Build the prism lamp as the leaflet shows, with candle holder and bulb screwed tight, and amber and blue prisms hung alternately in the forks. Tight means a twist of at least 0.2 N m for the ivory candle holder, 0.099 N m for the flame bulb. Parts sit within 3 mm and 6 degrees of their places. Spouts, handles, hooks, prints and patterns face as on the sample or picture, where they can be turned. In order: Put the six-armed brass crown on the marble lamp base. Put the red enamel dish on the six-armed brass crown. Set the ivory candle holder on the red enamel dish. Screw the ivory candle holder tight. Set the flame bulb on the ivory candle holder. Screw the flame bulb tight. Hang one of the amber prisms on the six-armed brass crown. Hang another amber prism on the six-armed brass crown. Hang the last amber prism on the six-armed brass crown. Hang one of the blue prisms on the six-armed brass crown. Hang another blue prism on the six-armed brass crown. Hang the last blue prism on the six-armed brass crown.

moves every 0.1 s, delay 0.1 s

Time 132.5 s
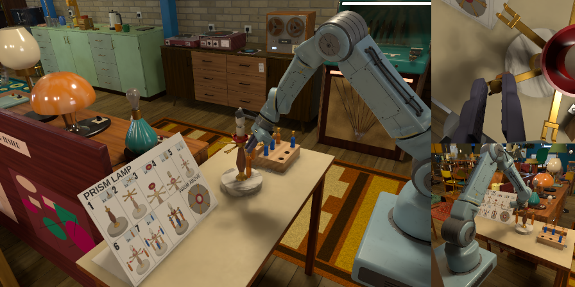C528 R523639500443582491485500599017e579539455

hold
R500499501
R501495502500499499500
R503489504500498499500
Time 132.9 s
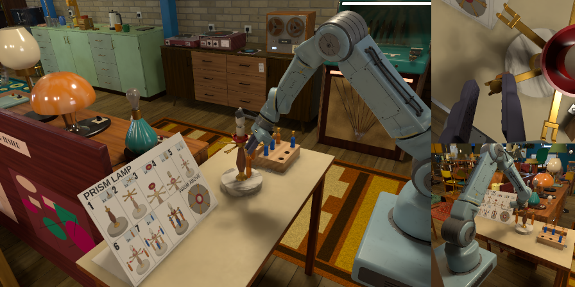C528 R523639501443582491485500599027e579539455

R506481507501496498500
R511475514501492496500
R516474522501488494500
R519478533502486492500
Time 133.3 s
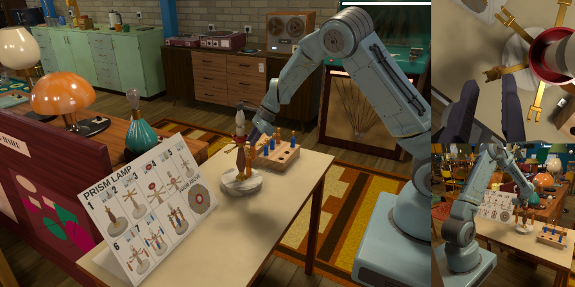C528 R526631504447584488478500597027e582537454

R520485539503485492500
R521493543504485492500
R522498546504485492500
R520502545504485492500
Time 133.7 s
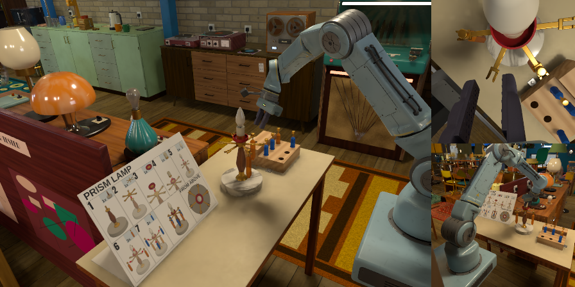C528 R535624520461590482457499590027e584541463

R520505546505485493500
R520507546505485493500
R520508545506485493500
R519510546507485494500
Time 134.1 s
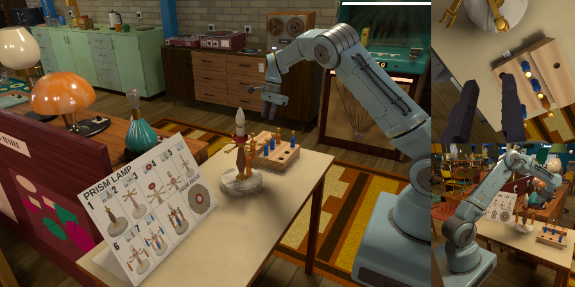C528 R545626540476595481437500578027e584551478

R519512545506485495500
R519515544507485495500
R518519542508485495500
R517523541508484495500
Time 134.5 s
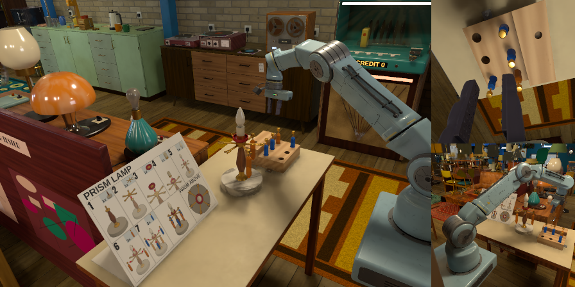C528 R554631560489598486421500561027e586565492

R515528536507485496500
R511532528507487497500
R508530519507490497500
R503523510504493498500
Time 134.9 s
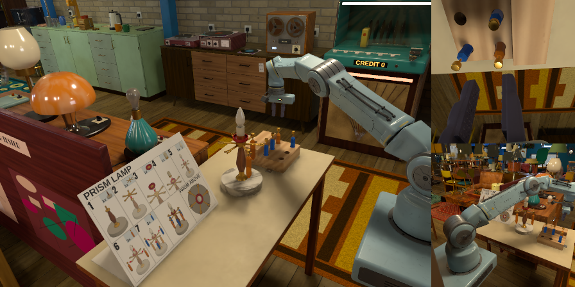C528 R561643575498600496409500542027e589581502

R501514504502496499500
hold
R500501500
hold
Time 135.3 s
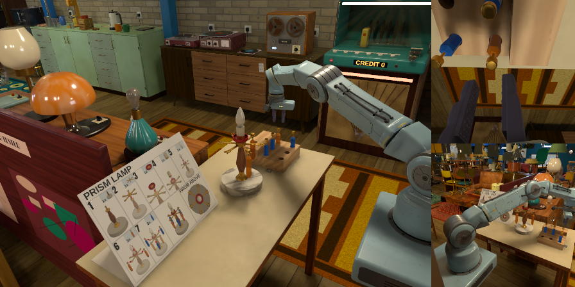C528 R562650578500600500406500535027e588585503

hold
R500503499
R501507499
R502513499
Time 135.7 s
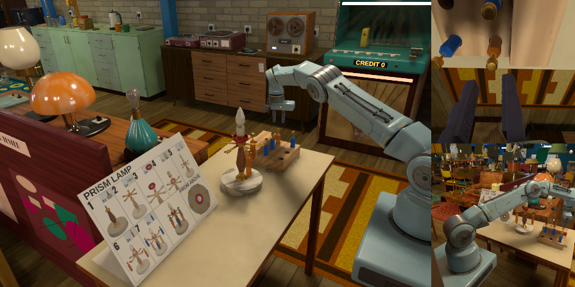C528 R562651578500600500406500535027e588585503

R503516499
R502516499
R502513499
R501509499
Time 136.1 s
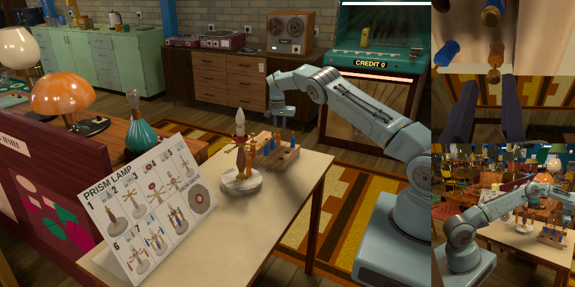C528 R563657578500600500406500535027e588586503

R501504499
R500501500
hold
hold
R500500500500500500473
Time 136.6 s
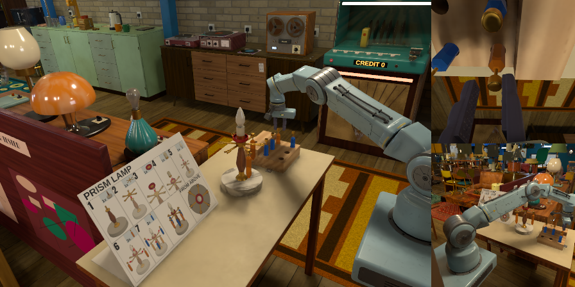C528 R563659578500600500406500535027e588587503

hold
hold
hold
hold
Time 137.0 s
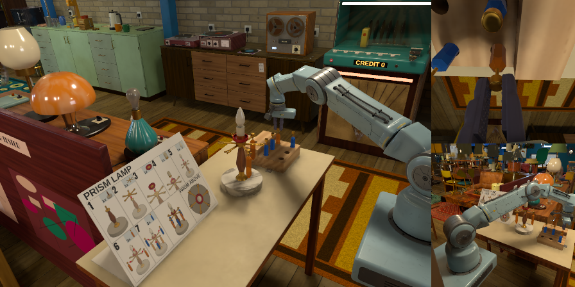C528 R563659578500600500406500535013e588587503

hold
R500499500
R500496500
R500490500
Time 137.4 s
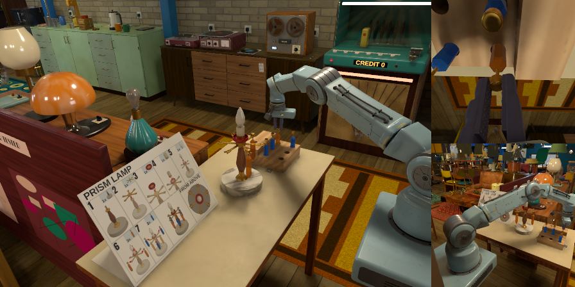C528 R563659578500600500406500535013e588587503

R500479500
R500469500500501500500
R499460499500503500500
R499455497500506500500
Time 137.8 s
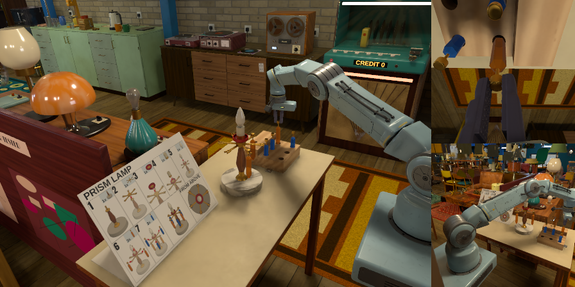C528 R563650578500600500407500536013e588583502

R498451492500509500500
R496450486500510500500
R495455478500511500500
R494461470500511500500
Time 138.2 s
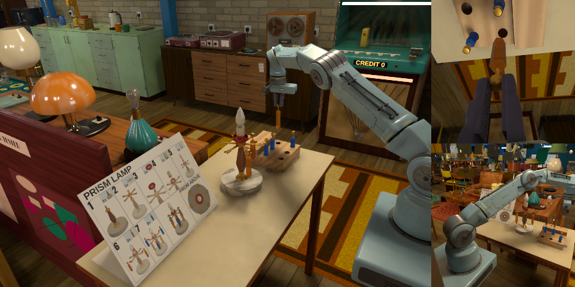C528 R562629574500600500412500547013e589572497

R491468461500511500500
R490478456500510499500e488462458
R489488452500510499500
R489495449500511500500
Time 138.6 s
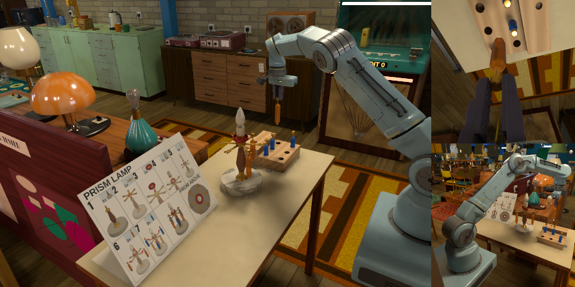C528 R558616558500600500421500561013e585554482

R490501449500511500500
R488505448499511500500
R487507448499511499500
R488508449500511499500
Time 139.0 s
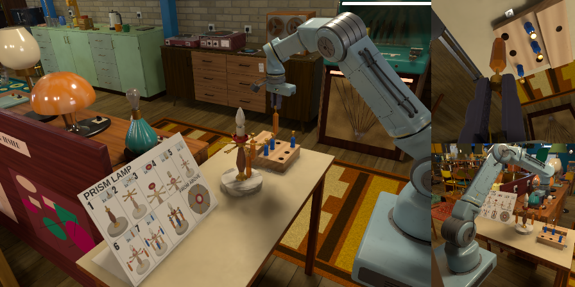C528 R552616532500600500434500575013e582541462

R487509450500511500500
R484510449500511500500
R481510451500511500500
R479510453500511500500
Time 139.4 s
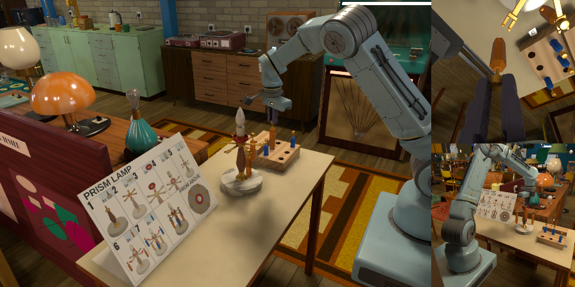C528 R545620510500600500447500585013e579535446

R474510456500511500500
R467510462500511500500
R460511471500510500500
R454511480500510500500
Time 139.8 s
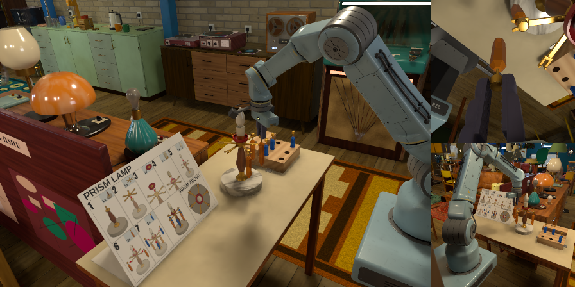C528 R532625492500600500463500593013e575535434

R451511490500511500500
R450511500500511500500
R451511511500511500500
R455511520500511501500
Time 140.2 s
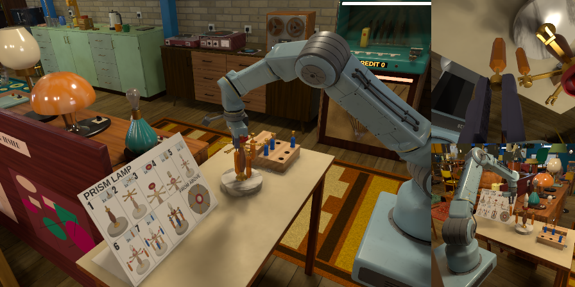C528 R511630489501600500479500598013e562547431

R460511528500511501500
R465511535500510501500
R474510540500509501500
R482509542500509501500
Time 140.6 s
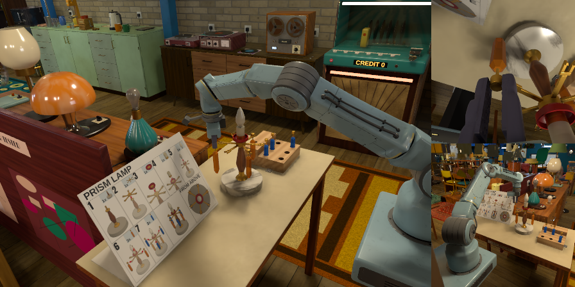C528 R494634502500600500495500600013e551565443

R491509542500509500500
R501509542500509500500
R509507534501508501500
R512503520501505501500
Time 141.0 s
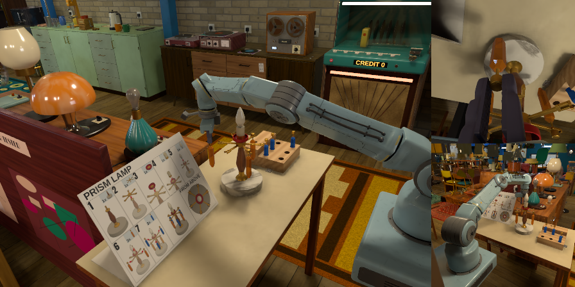C528 R492638519500600500508500600013e550583461

R509501509500503500500
R504500504
hold
hold
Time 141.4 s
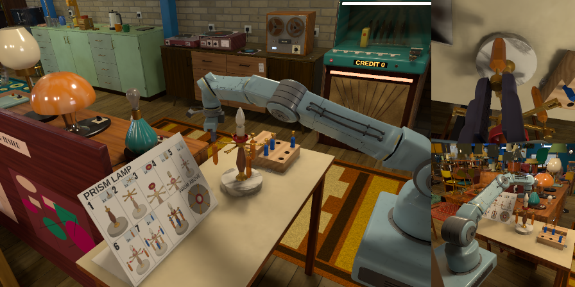C528 R495639522500600500512500599013e551583464

R503500500
R505500499
R508499498
R510498498
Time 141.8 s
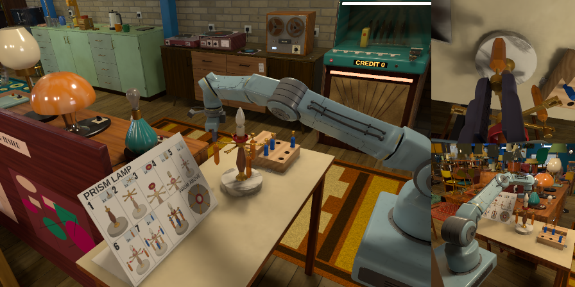C528 R496639522500600500512500599013e551582463

R511499497
R511501497
R508503499
R504504500
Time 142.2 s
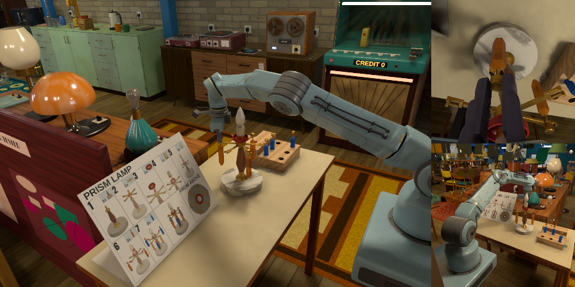C528 R501639521500600500512500599013e552576460

R501503499
R501502499
hold
hold
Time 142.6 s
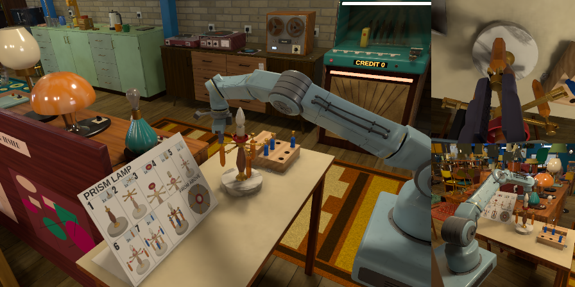C528 R502641521500600500512500599013e552575459

hold
R500500500500500500514
hold
hold
hold
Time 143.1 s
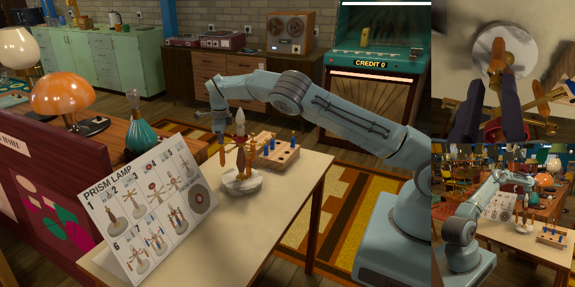C528 R502641521500600500512500599026e552575459

hold
hold
hold
R500499501
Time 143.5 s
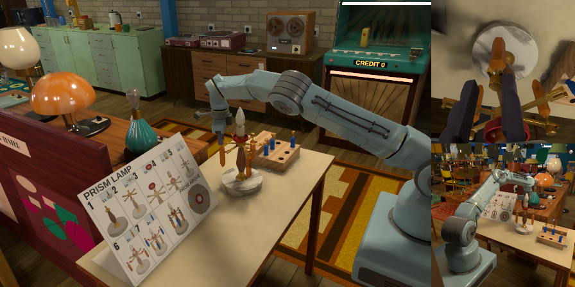C528 R502641521500600500512500599027e552575459

R500495503
R499490506501500501500
R497487515501500504500
R494487527501501508500
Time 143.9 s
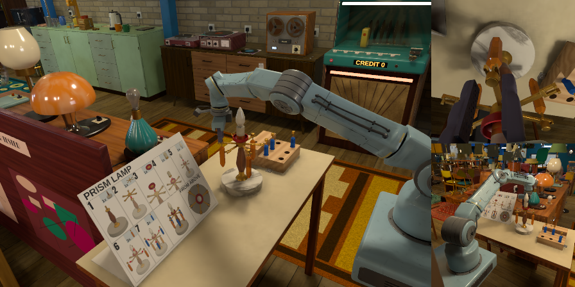C528 R501638523499600501512500599027e552575460

R494491539501502511500
R496495546501501513500
R506500546502501515500
R520502540502501515500
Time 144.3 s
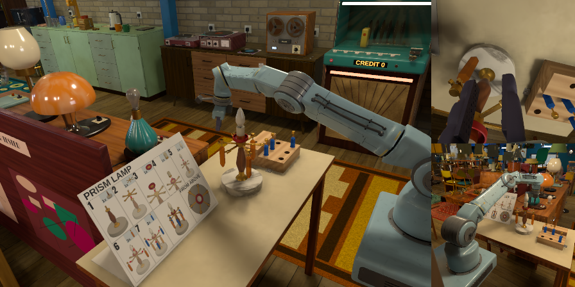C528 R499634538485599502514500599027e558580473

R530503527502501514500
R535507517502501512500
R538510510502502511500
R542512506502502512500e523470502
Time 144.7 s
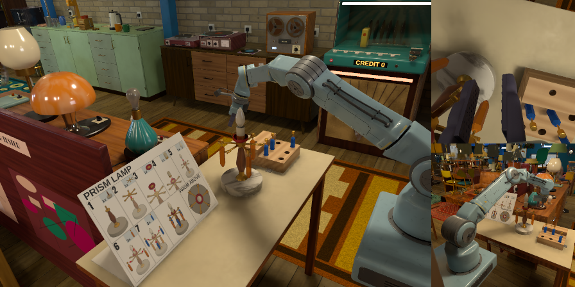C528 R511636551465593506516500599027e567571478

R546514504502501513500
R547516503502501513500
R547517503502501513500
R546517502502501512500
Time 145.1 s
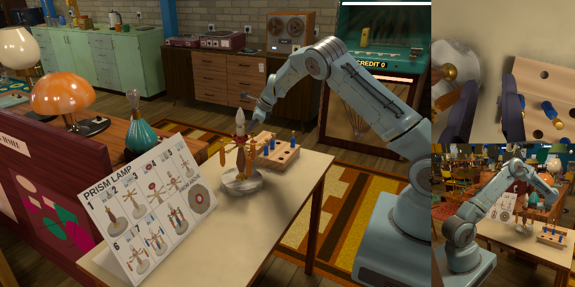C528 R533643553445583511518500598027e579559481

R541514502502501511500
R531511501501501508500
R520507501500500505500
R509504500
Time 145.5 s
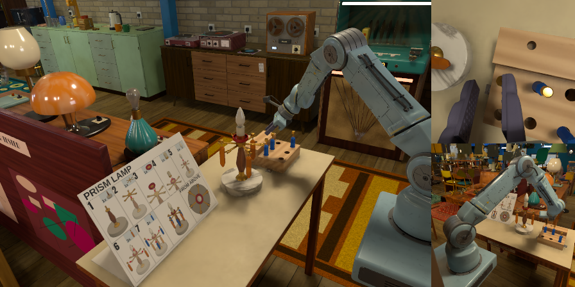C528 R549649554434574514520500598027e595555489

hold
R499500500500500500500
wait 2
R499503501
R498507501
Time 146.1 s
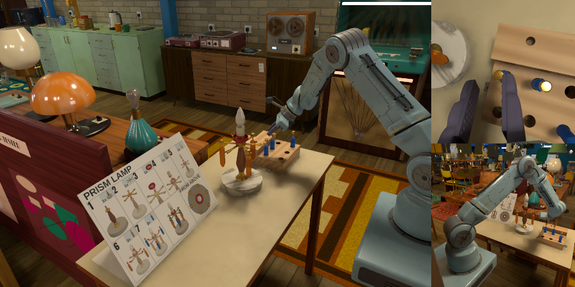C528 R551649554433573513520500598027e597555490

R496511501
R494514500
R494515500
R495512500
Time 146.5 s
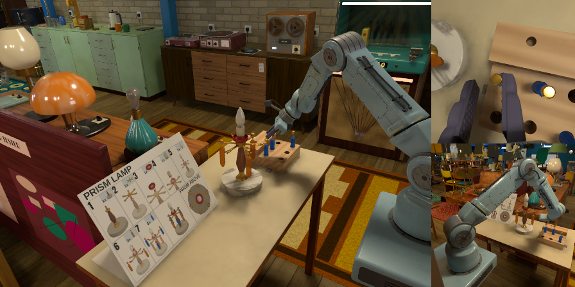C528 R549654555434574513520500598027e595558492

R497507500
R498503500
hold
hold
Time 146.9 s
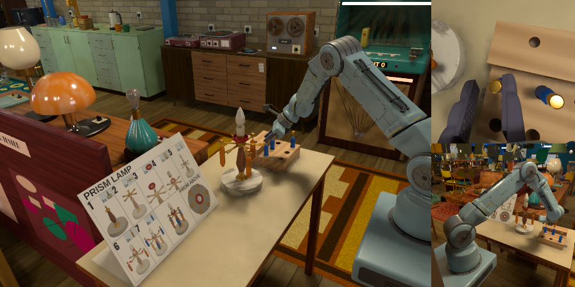C528 R547657555433573513520500598027e594561493

R500500500500500500473
hold
hold
hold
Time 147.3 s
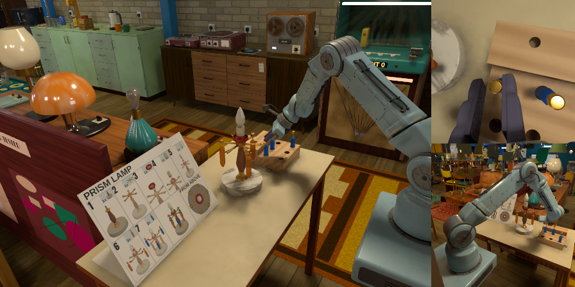C528 R547658555433573513520500598014e594561493

hold
hold
hold
R500496500
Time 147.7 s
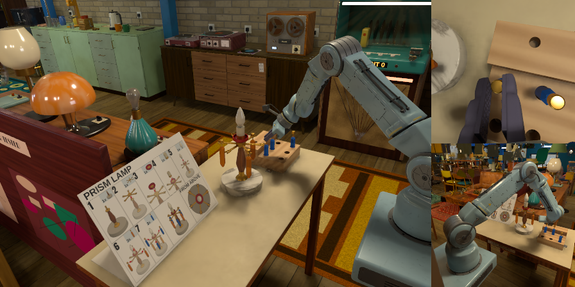C528 R547658555433573513520500598013e594561493

R500490500
R500480500
R499470500500499500500
R497461500500495500500
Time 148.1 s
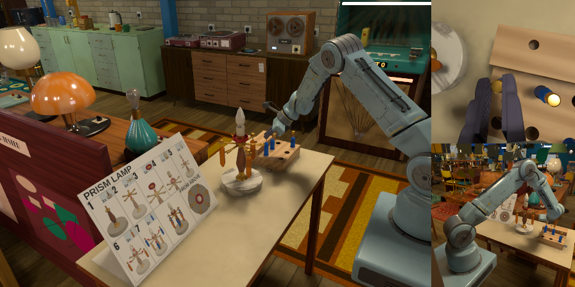C528 R547655555433573513520500598013e595558492

R493456500500491500500
R483458498500487500500
R472465496500484500500
R462479494500483500500
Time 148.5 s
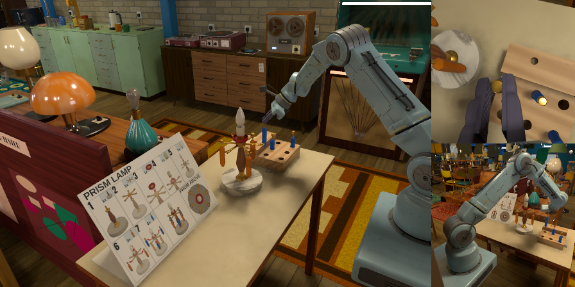C528 R543635554432574505507500600013e596552487

R454492493500483501500
R450506492500483501500
R452514490500483501500
R460516485500485500500
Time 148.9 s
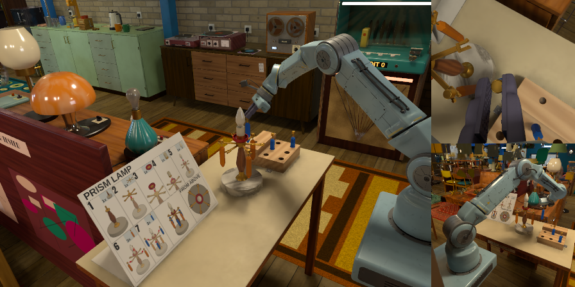C528 R527630552433574489484500599013e588561489

R468516479500486500500
R481511480500490501500
R491506484500494501500
R498501491500497500500
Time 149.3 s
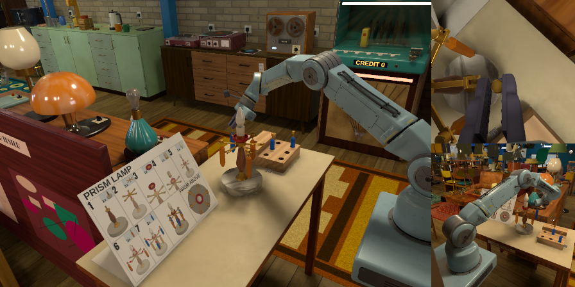C528 R510637543437573474461500592013e581571491

R500500497
hold
hold
R501500499
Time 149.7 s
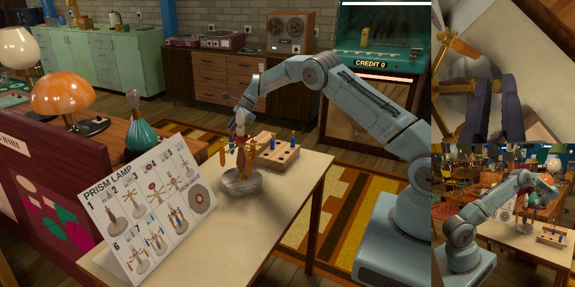C528 R510637541438573472459500591013e580570491

R502499496
R503498492
R504499490
R504500489
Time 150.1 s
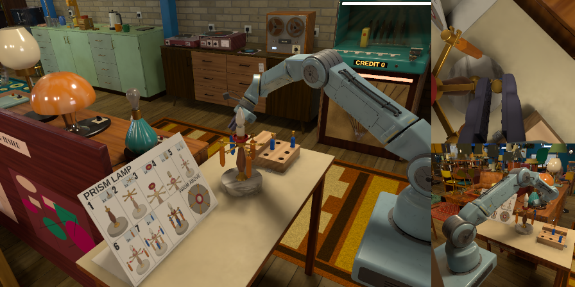C528 R510637540438573472459500591013e581568490

R504501490
R502502493
R501504496
R500504498
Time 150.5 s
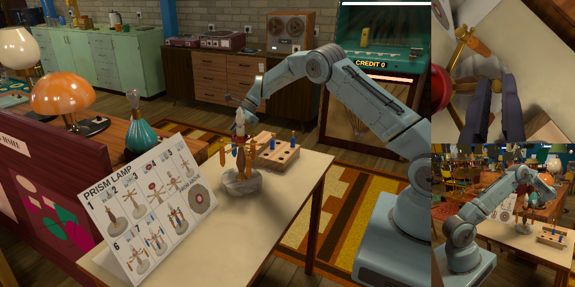C528 R512638536438573472459500591013e582564487

R500502499
hold
R500501500
hold
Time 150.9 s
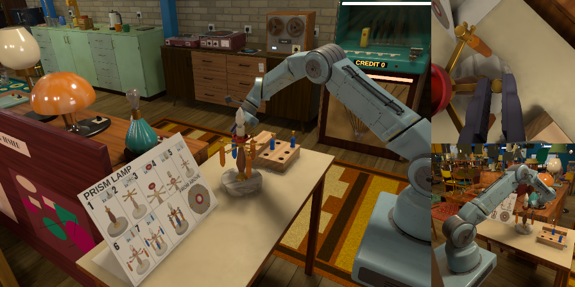C528 R512639535438573472459500591013e581564487

hold
R500500500500500500514
hold
hold
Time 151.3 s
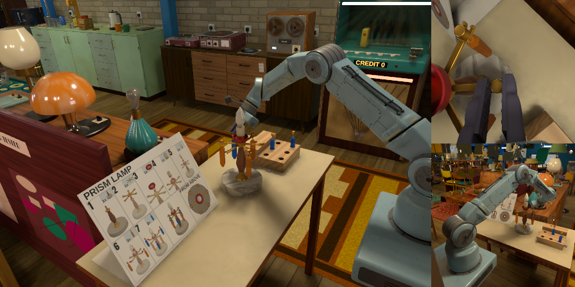C528 R512639535438573472459500591017e581565488

hold
hold
R501499501
R501497502
R503493504500501500500
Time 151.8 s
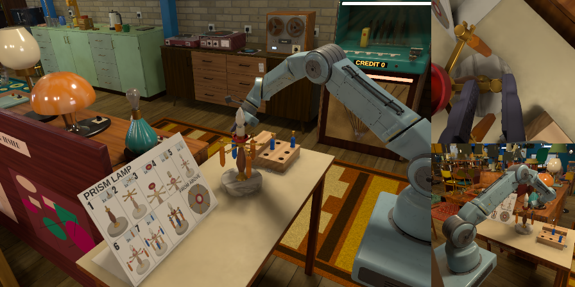C528 R512639535438573472459500591027e581565488

R507488506500504500500
R515483509501508499500
R522480513501512498500
R528483517500516498500
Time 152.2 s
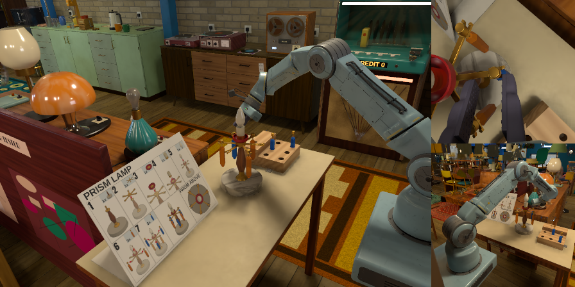C528 R517633538437574478467500594027e584560486

R532490520500517498500
R535496522501518498500
R534500521501518498500
R534505521500518497500
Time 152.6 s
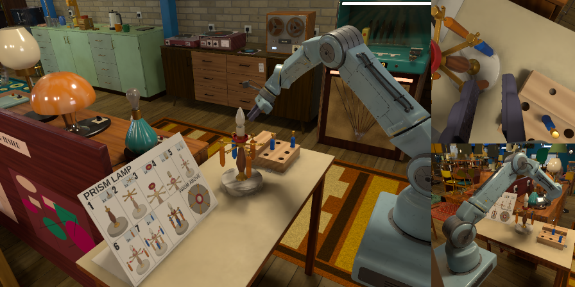C528 R531629547435576496493500600027e590552483

R534509522500517497500
R534513522500518498500
R533515521500518498500
R531518519500518498500
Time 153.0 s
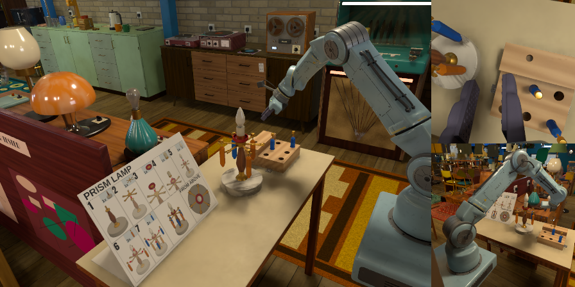C528 R546633557439578513520500598027e593550483

R528522518499518498500
R523526517499517498500
R517527515500514498500
R510522511500511498500
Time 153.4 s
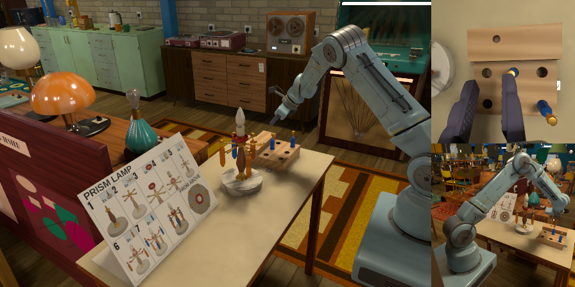C528 R557642564445580525542501591027e593553486

R504515506500507499500
R500507502
R500502500
hold
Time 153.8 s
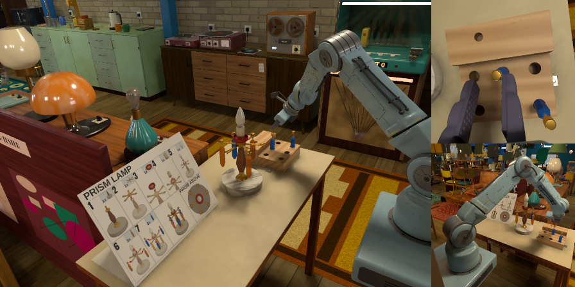C528 R559649567450581531552500585027e592556488

hold
R499503500
R498507500
R496512500
R495515500
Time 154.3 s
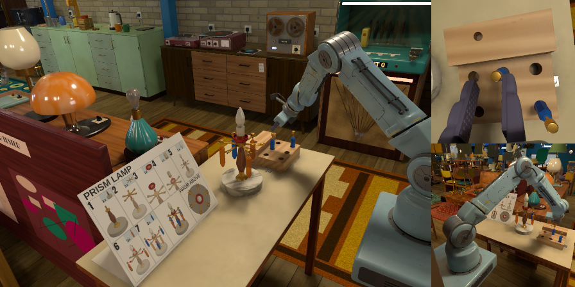C528 R559651567450581531552500585027e591557489

R495514500
R496512500
R498508500
R499504500
